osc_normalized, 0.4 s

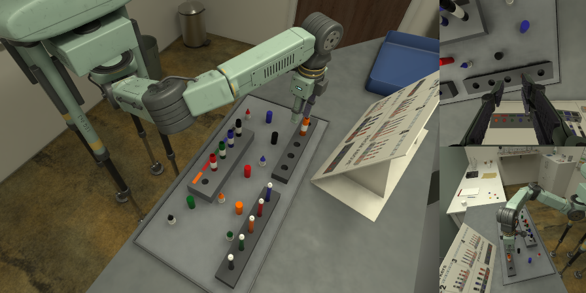R 695 285 142, -1 0 -100, 0 100 0, 32. Base. Camera 934 -261 707, -46 42 -78, 73 69 -5

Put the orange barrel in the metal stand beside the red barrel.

[0.060, 0.156, -0.058, 0.000, 0.000, 0.000, 0.47, 0.000, 0.000, 0.000]
